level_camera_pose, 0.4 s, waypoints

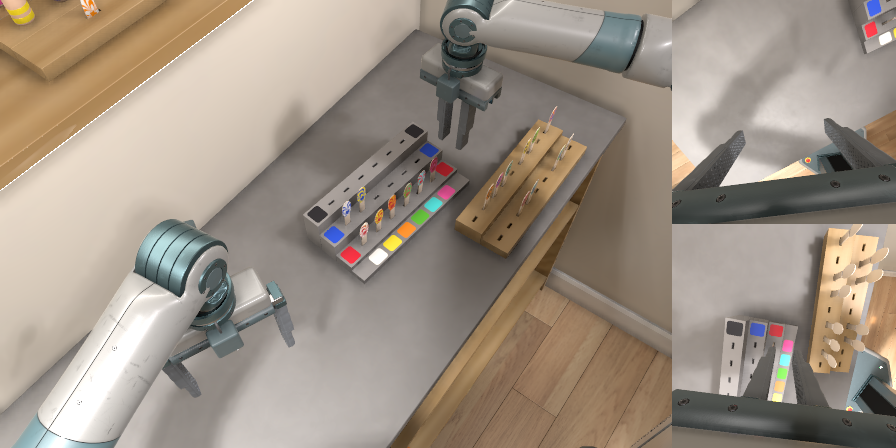R 148 803 734, 0 100 0, 74 0 -68, 28. L -189 739 293, 0 100 0, 88 0 48, 128. Base. Camera 952, -7 82 57, 100 8 0
R537701433500600500574500432028 L453685323500600500588500548128 B500500500

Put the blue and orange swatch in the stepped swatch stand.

R577703453500600500577500436028
